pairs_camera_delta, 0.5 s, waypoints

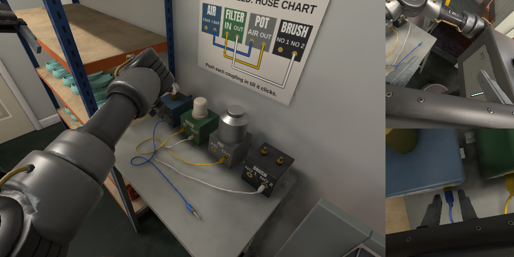R -124 -45 924, 27 51 82, 70 48 -53, 31. L -411 -177 452, 64 76 -10, -53 34 -78, 110. Camera 631, 2 -75 -66

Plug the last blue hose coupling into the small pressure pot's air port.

R: position x=-8 y=-4 z=-29 rotation rx=-0.1 ry=+2.7 rz=+2.3 grip=+1 | L: position x=+0 y=+0 z=+0
